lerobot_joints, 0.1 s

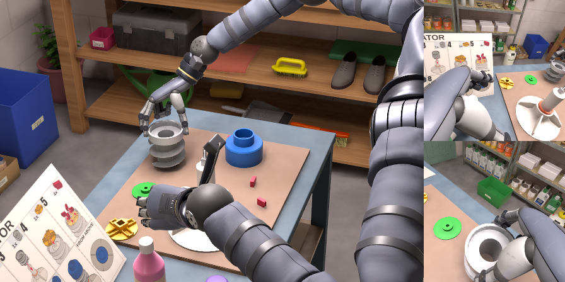R joints 90 30 -135 56 -6 27 140, 680 -196 108, -15 38 -91, 94 35 0, 82, tips 15 -2 125, 24 95 126, 6 95 125, -10 41 62, -21 39 56. L joints -18 74 11 128 82 -38 48, 443 245 260, 4 -71 -71, -100 -5 0, 96, tips 15 12 123, 21 -106 124, 4 -106 125, -13 -107 122, -28 -104 102. Torso joints 708. Base. Camera 17 1151 1040, 31 -78 -54, -94 -35 -4
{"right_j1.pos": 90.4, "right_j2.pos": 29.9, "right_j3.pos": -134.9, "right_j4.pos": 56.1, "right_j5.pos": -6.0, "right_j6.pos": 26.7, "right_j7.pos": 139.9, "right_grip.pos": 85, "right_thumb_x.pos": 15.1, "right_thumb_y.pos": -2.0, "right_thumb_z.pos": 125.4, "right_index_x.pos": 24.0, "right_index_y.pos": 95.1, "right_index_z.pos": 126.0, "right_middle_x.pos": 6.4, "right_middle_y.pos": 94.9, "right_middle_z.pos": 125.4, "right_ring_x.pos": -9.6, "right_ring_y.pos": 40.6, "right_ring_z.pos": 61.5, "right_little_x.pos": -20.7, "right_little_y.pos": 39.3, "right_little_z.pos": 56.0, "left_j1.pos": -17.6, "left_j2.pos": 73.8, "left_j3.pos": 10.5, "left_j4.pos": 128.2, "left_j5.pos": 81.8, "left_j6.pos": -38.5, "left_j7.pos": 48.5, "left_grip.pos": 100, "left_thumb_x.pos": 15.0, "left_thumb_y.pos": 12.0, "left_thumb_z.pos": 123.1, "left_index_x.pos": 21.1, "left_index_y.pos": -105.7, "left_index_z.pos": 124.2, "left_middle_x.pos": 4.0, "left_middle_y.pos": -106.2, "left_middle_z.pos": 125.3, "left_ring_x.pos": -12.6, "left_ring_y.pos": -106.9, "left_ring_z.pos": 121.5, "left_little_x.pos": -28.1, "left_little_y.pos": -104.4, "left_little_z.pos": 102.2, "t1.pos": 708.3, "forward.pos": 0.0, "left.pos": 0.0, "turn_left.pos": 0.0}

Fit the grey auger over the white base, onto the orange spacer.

{"right_j1.pos": 91.7, "right_j2.pos": 30.2, "right_j3.pos": -135.5, "right_j4.pos": 57.2, "right_j5.pos": -6.3, "right_j6.pos": 27.0, "right_j7.pos": 140.3, "right_grip.pos": 70, "right_thumb_x.pos": 15.0, "right_thumb_y.pos": 15.0, "right_thumb_z.pos": 127.2, "right_index_x.pos": 23.6, "right_index_y.pos": 87.8, "right_index_z.pos": 126.9, "right_middle_x.pos": 6.4, "right_middle_y.pos": 81.9, "right_middle_z.pos": 124.3, "right_ring_x.pos": -9.6, "right_ring_y.pos": 40.6, "right_ring_z.pos": 58.5, "right_little_x.pos": -19.9, "right_little_y.pos": 38.8, "right_little_z.pos": 54.6, "left_j1.pos": -17.9, "left_j2.pos": 73.7, "left_j3.pos": 10.9, "left_j4.pos": 128.2, "left_j5.pos": 81.9, "left_j6.pos": -38.6, "left_j7.pos": 48.4, "left_grip.pos": 100, "left_thumb_x.pos": 15.0, "left_thumb_y.pos": 12.0, "left_thumb_z.pos": 123.1, "left_index_x.pos": 21.1, "left_index_y.pos": -105.6, "left_index_z.pos": 124.2, "left_middle_x.pos": 4.0, "left_middle_y.pos": -106.2, "left_middle_z.pos": 125.3, "left_ring_x.pos": -12.6, "left_ring_y.pos": -106.9, "left_ring_z.pos": 121.5, "left_little_x.pos": -28.1, "left_little_y.pos": -104.4, "left_little_z.pos": 102.2, "t1.pos": 708.4, "forward.pos": 0.1, "left.pos": 0.0, "turn_left.pos": 0.0}
